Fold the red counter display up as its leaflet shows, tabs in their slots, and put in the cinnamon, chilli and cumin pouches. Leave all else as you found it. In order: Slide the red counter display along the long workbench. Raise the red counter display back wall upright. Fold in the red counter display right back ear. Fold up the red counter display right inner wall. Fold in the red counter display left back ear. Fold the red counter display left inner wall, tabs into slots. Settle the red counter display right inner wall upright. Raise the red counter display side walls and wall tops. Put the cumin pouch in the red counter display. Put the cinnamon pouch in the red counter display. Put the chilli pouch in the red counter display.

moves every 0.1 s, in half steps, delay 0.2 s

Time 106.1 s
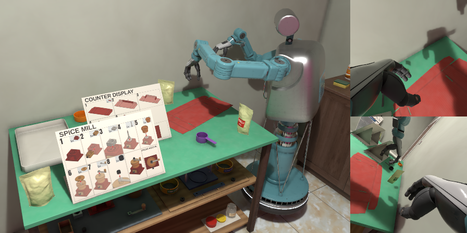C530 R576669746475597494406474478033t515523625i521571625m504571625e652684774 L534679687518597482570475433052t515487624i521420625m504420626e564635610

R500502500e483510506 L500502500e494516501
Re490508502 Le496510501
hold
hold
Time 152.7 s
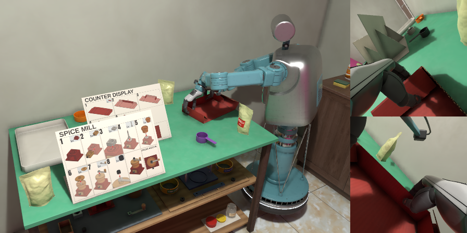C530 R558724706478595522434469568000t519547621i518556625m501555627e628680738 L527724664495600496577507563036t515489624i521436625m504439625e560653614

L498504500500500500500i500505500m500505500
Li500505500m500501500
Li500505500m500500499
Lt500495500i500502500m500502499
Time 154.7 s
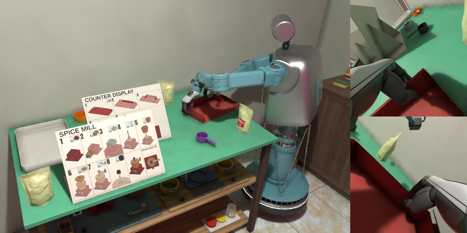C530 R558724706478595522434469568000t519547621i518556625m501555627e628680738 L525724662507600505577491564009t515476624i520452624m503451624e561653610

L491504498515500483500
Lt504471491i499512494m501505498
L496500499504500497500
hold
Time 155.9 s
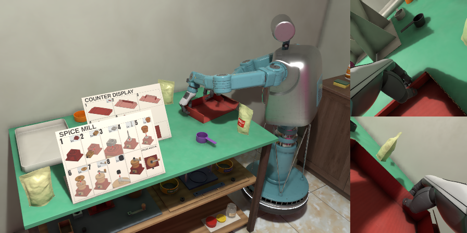C530 R558724706478595522434469569000t519547621i518556625m501555627e628680738 L524725662521596517574473561001t515471623i521456623m503454624e563653605

L498506498518500476500
L498506498516500478500
L498504498510498488500
hold
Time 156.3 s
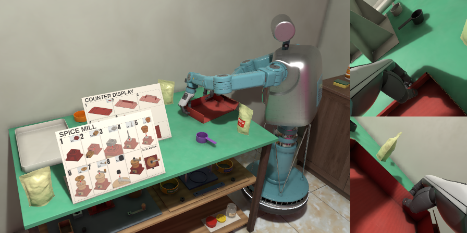C530 R558724706478595522434469569000t519547621i518556625m501555627e628680738 L524725662529593523572463559003t515473624i521456623m503454625e563653604

hold
L498504500502498500500t503472490i497514493m502507497
L500504502497498505500t502477493i498510495m502505498
L500504502493498507500t502481495i498507497m502504499
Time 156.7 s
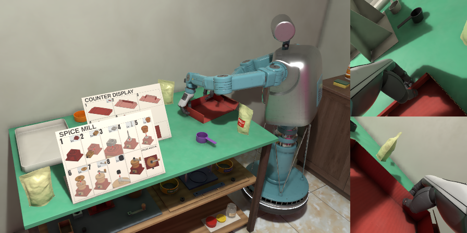C530 R558724706478595522434469569000t519547621i518556625m501555627e628680738 L524725662529593523572463559004t515473624i521456623m503454625e564653603

L500506502490500510500t501484496i499505497m501503499
L503508504487500515500t501486497i499504499
L503510504485500517500t501488498i501503499
L500510502490500510500t501490498i500503499m501502499
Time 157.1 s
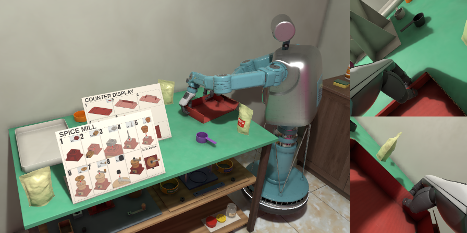C530 R558724706478595522434469568000t519547621i518556625m501555627e628680738 L524725662520597517575474561002t515473624i520456623m504455625e563653605

L500510502t501491498i500502499
Li499503499m500501500
Lt501492498i499502499
hold
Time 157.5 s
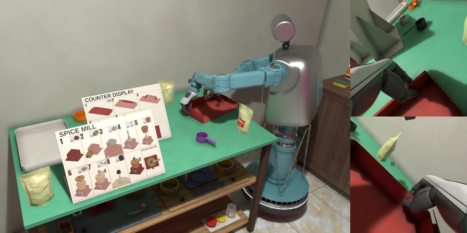C530 R558724706478595522434469569000t519547621i518556625m501555627e628680738 L524725662513598511576483563002t515472624i521456624m505455625e562653607

R504516501t500510496i502488496m502492497 L500512500t502488497i500505498m501503498
R502512502t499500500i500499500m500499500 Lt502486496i499507497m501504498
R502508502t500499500i500501500m500501500 L500514500t502485496
R502504500t500498500i499501499m500501499 L500514500
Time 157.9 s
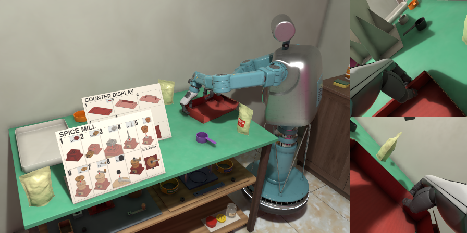C530 R558724706478595521434470569000t519547621i519557626m501555628e628680739 L524725662514598511576482562002t515472624i521455624m504454625e562653607

R502478502500500498500t500497500i499501499m500501499
R502434500t500497500i499501499m500502499e488464513 L502514500
R513410503497488495500t498487502i500508500m499513500e487450537
R534412507491470486500t497480503i502514500m502512499e495438575 L502514500
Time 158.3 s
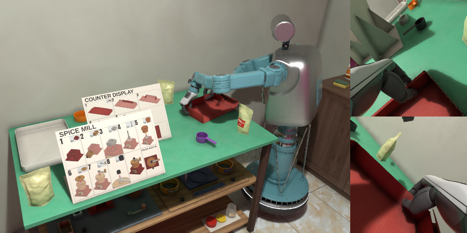C530 R559721706480596521433471569000t519544621i517560625m501558627e628680739 L524725662514598512576482562002t514472624i519456623m504455625e562653607

R556430513487456478500t497481503i503516499m502513498e505426603
R569446517486446472500i503507500m503506498e517422613
R571462516486440472500t499494501i502500500e530444608
R562472514487436478500e543474600 Lt503484496
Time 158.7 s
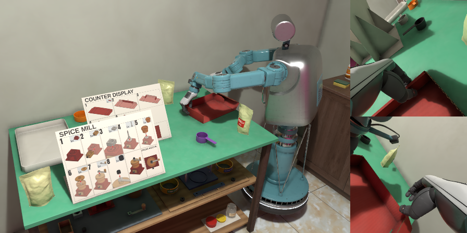C530 R568704708486598511417482553032t516526624i519574625m502571626e626667753 L524725662514598512576482562002t514472624i519456623m504455625e562653607

R549484512491434487500e548494588
R539496510495434495500e550508576
R528506509496432501500e552524567
R522508508497432507500
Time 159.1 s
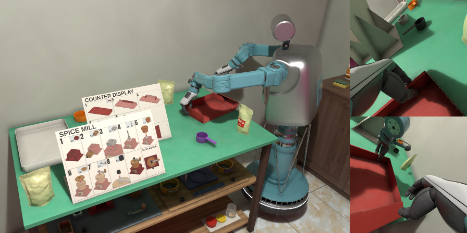C530 R580698710495600500401495510035t515522625i521572625m504572625e634660773 L524725662514598512576482562002t514472624i519456623m504455625e562653607

R518510511496434509500 Li501505498
R518510511496434509500
R518520509493440514500
R514536507488452523500 Lt503483495i499503498
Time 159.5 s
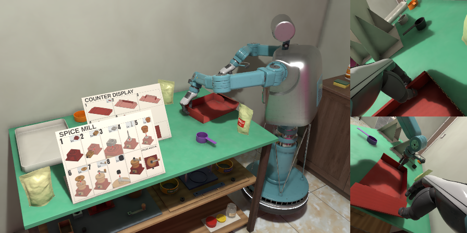C530 R585700712491600495407490463035t515522625i521572625m504572625e645664786 L524725662514598512576482562002t515472624i521456623m504455625e562653607

R507552505482470530500
R501562504474486534500
R500552502477496527500
R500528500
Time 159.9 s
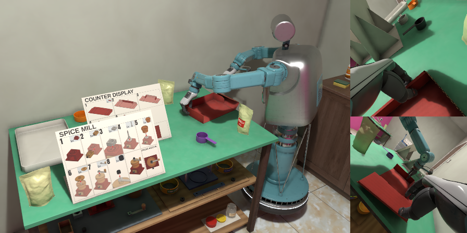C530 R587707712477595482426470440035t515522625i521572625m504572625e658672793 L524725662514598512576482562002t515472624i521455623m504455625e562653607

R500508498
hold
hold
R497514496498502500500
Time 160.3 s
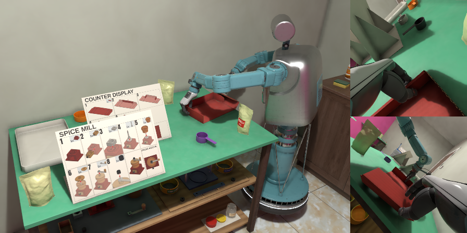C530 R587712712468591474429459442035t515522625i521572625m504572625e666681794 L524725662514598512576482562002t515471624i521455623m504455625e562653607

R496526491498502502500
R491524486498502502500
R483514485
R478504482502500498500
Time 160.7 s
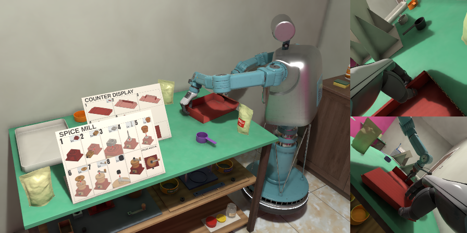C530 R587715711467591474429458443035t515522625i521572625m504572625e666684793 L524725662514598512576482562002t515472624i521455623m504455625e562653607

R474500481507500493500m501500500
R471500479510500488500e447474480
R473502479511500485500
R483502487508500488500
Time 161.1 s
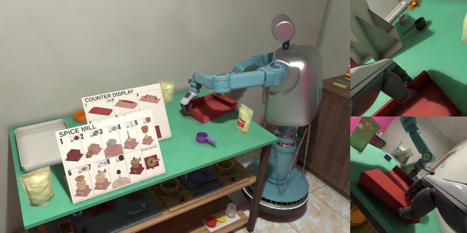C530 R583716707470592476428462442036t515521625i521572625m504572625e661685790 L524725662514598512576482562002t515472624i521455623m504455625e562653607

hold
hold
R498500498t500501499
hold
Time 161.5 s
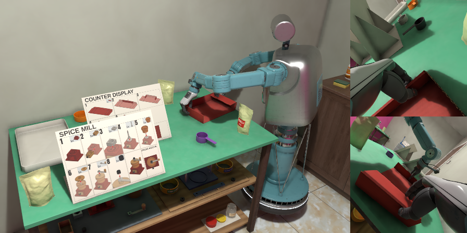C530 R580716705476595480426469441036t515521625i521572625m505572625e654680787 L524725662514598512576482562002t515472624i521455623m504455625e562653607

R496506499504500497500t500501500i500496500m500495500
R491514498510500490500t500500501
R491520498515500483500t500499500i500496500
R494522499516500480500i500496500m499495500
R498522502514500481500i500496500m499500500
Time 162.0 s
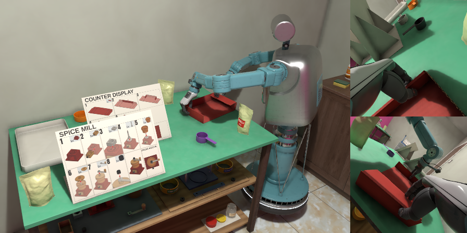C530 R580718705479596483425473440034t515521625i521569625m505569625e652679786 L524725662514598512576482562002t515472624i521455623m504455625e562653607

R503522504514500481500i500496500
R503520505516500480500t500501500i501500500m500499500
R503516505516500480500t501507499i500496499m500497499
R505512505515500483500i500497499
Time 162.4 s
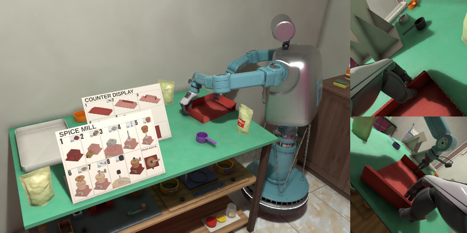C530 R580722705492600494422490438032t515520624i521566625m504567625e646675782 L524725662514598512576482562002t515472624i521455623m504455625e562653607

R505508505511500485500t500507499i500496499m500497499
R503506505508500490500t500505499i500496499
Rt500505500i500495499m500497500
Rt500505500i500494499
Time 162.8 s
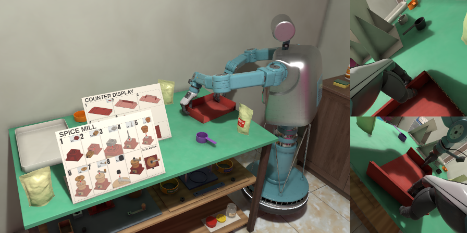C530 R582724707504600504422506438024t516526623i521565625m504565625e641672779 L524725662514598512576482562002t515472624i521455623m504455625e562653607

Rt500504499i500493498
Rt500504499m501496499
R503506504t500504499i499492498
Rt500504499i499492498m500496499
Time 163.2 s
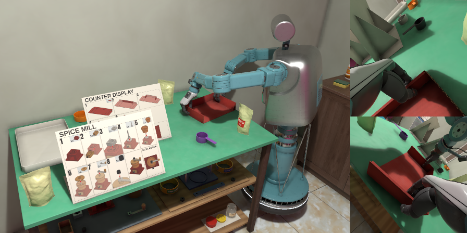C530 R582724707506600506422508437018t516532623i521565625m504565625e640671778 L524725662514598512576482562002t515472624i521455623m504455625e562653607

Rt500504499i499491498
Rm500495498
Rt501506498i500488497m500492498
Rt501507498i500487496
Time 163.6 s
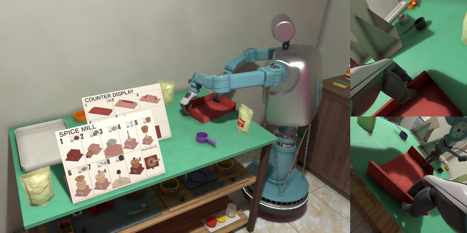C530 R582724707506600506422508437013t516536622i521563625m504564625e640671778 L524726662514598512576482562002t515472624i521455623m504455625e562653607

R496506501t501507498i500487496m500492498
R491506498t500507498i499487496
R493506497496500501500t501510497i499487496m501493498
R496506501493500506500t501513495
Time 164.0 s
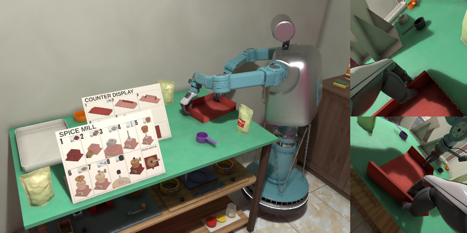C530 R581724707506600506422508437007t516538621i521560625m504561624e640671778 L524726663514598512576482562002t515472624i521456623m504455625e562653607

R499504504488500513500t501516494i499489497
R501504506486500519500t501518493i499489496m500495499
R503504505480500524500t501518493i499488496e544528534
R505504503479500527500t502518493i500487495m500494498
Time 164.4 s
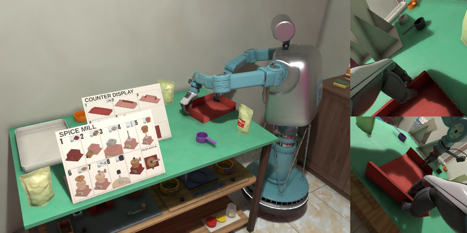C530 R581724707502600501422503437004t516538622i521556624m504557624e642673779 L524726663514598512576482562002t515472624i521456623m504455625e562653607

R505504505479500527500t502519492i500485494m500493497
R505504505480500522500t502519492i499484493m500491497
R504502501488500513500t502520491i498482492
R502502500495500505500t502520491i498481492m501489496
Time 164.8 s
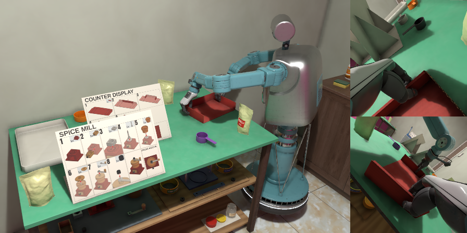C530 R581724707484598488424480439001t516541621i522556625m504557625e651680785 L524726662514598512576482562002t515472624i521455623m504455625e562653607

hold
hold
Rt501521490i490481491m500490495
R502504498502500498500t500515494i490484493m500492496
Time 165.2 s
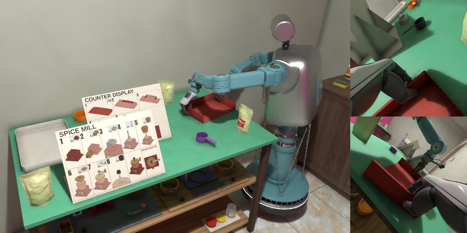C530 R581724707478596483425472440000t518541621i530555625m504556626e655683787 L524726662514598512576482562002t515472624i521455623m504455625e562653607

R502506500505500493500t500511496i491487494m500494496
R498506500510500488500t501507498i495489495m501494497
R496508501513500483500t502505499i498490496m501494497
R494510501516500480500t502504499i500492497m500495498
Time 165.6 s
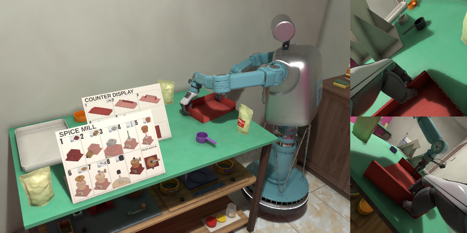C530 R582724707480597484424475440000t516541621i523556626m504557626e654682786 L524726662514598512576482562002t515472624i521455623m504455625e562653607

R494512499518500478500t502503499i500493498m500496498
R496512501514500481500t501503499i499494498
Rt501503499i499495498m500497499
hold
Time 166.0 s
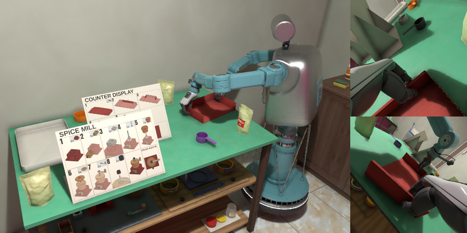C530 R581725707493600494422491438002t517539622i521556625m504556625e647677783 L524726662514598512576482562002t515472624i521455623m504455625e562653607

hold
R500506502t500502499i500496499m500498499 L499508496t502488497i500503499
R500500502t500501500i500499500m500499500 L499502496t501496500i500501500m500501500
R500496502t500499500i500501500m500501500 L499500496t500501500i500499500m500499500
R500486502t500499500i500501500 L500490498t500501500
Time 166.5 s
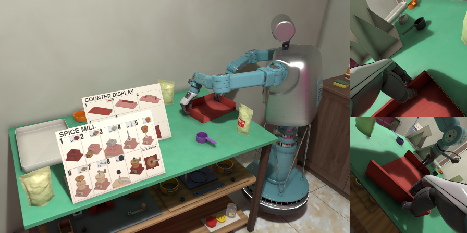C530 R581725707497600497422496437003t517539622i521556625m504556625e645675781 L524725662514598512576482562002t515472624i521455623m504455625e562653607

R500452502t500498500i500502500m500502500e493466506 L500456498t500501499i500497500m500498499e501476496
R500414502t500497500i500502500m500502500 L498418500t500501499i500497500m500497500
R508398509500506502500t500493501i500507500m500507500 L493400506501496504500t500504500i500491501m500492501
R518402521498512502500t499486502i500513500m500511499 L487404515502492508500t500509500i500482501m500486500
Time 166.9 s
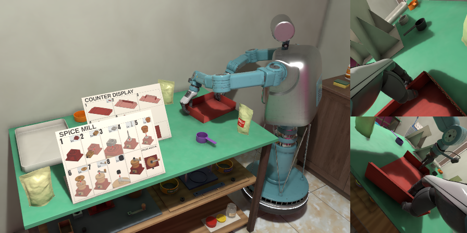C530 R581721707497600498422496438006t517537622i521558626m504558626e644672782 L524722662514598511576482562006t515475624i521454623m504454625e563652606

R532414538497524505500t499481502i500519499m501517499 L476416533503486514500t500515500i500479502m500477501
R546424554496532509500t499481501i500520498m501521497 L465424548504480520500t500520500i500477502m500475501
R553430561496538511500t499489500i500511499m501518497 L458430555506476521500t501518499i500482501m500483500e488470560
R556434564496538509500m500511498e559464547 L454432556507476523500t501511499i500488500m500488500e490468563
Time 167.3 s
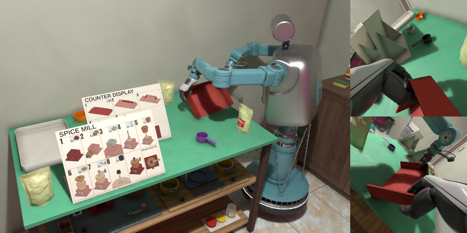C530 R585700711495600497417494445031t516525624i521571626m504571625e647662787 L521702665508599513573485566031t515485624i521439624m504440625e562645608

R558436564497538507500i500494501m500501499 L451432553507474525500e493472567
R563438567497540507500t500499500i500486502m499495500 L444432546509470525500t504497500e497476566
R569436570496540509500i499477503m498488501 L435436540509468525500t508491502m500499500e500476571
R498502498500498500500t500491500i496476504m498483502 L501502496500500498500t511487503
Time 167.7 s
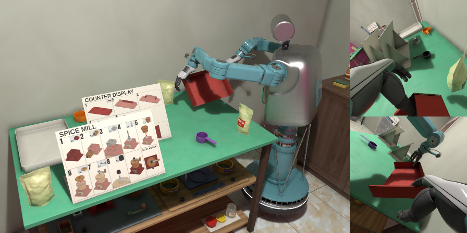C530 R594685723486599497406485469071t515514624i522599623m506600623e657655797 L514688680489598518565493576073t509509622i521421625m504421625e560638622

R487522484502490498500i494465505m496469504 L508518478498506492500t515483504
R496512489t500493500i494466502m497471501 Lt516481502
Ri496472500m498477500 Lt513482501
Ri496470500m498472500 Lt514480500
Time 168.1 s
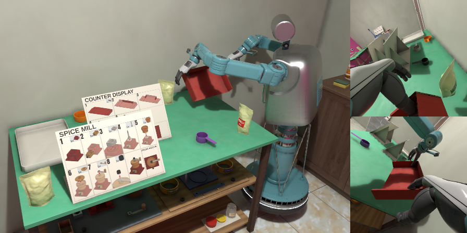C530 R595681726485599498404485474078t515508624i523597625m505603623e658652798 L514684685481597518564498577070t510505623i521420625m504420626e560637627

Ri497470499m499472499 Lt514479500
Ri497470498m500470498 L482504481502492498500t514477499
Ri498471498m500470497 Lt514475499
Ri498471497m500469496 Lt514474499
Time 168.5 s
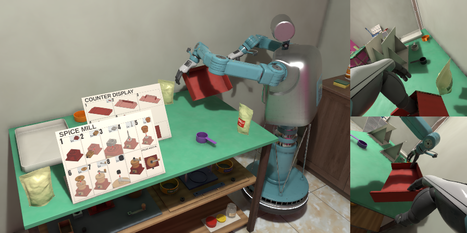C530 R595680726483598497405482476076t515505624i521593625m503599624e659652798 L514683687483597519565497576069t512504623i521420625m504420626e560636628

Rm500469496 Lt515474498
Ri498472497m501468496 Lt515473498
Ri498472497m501468495 Lt515472498
Rm501467494 L476500480t516472498
